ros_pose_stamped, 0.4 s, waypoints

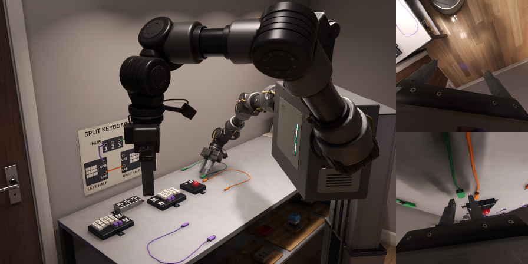R 326 -717 32, 47 43 -77, -68 73 0, 31. L 534 348 494, 0 0 -100, 0 100 0, 110. Base. Camera 487 1058 816, -7 -95 -30, -100 7 0
right_pose: {position: {x: 0.3258, y: -0.7167, z: 0.0325}, orientation: {x: -0.343, y: 0.875, z: 0.124, w: 0.318}}
right_gripper: {position: 0.0312}
left_pose: {position: {x: 0.5339, y: 0.3475, z: 0.4944}, orientation: {x: 0.000, y: -1.000, z: 0.000, w: 0.000}}
left_gripper: {position: 0.1100}
base: {forward: 0.0000, left: 0.0000, turn_left: 0.000}

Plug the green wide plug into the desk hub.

right_pose: {position: {x: 0.3267, y: -0.7159, z: 0.0176}, orientation: {x: -0.343, y: 0.875, z: 0.122, w: 0.318}}
left_pose: {position: {x: 0.5339, y: 0.3477, z: 0.4943}, orientation: {x: 0.000, y: -1.000, z: 0.000, w: 0.000}}
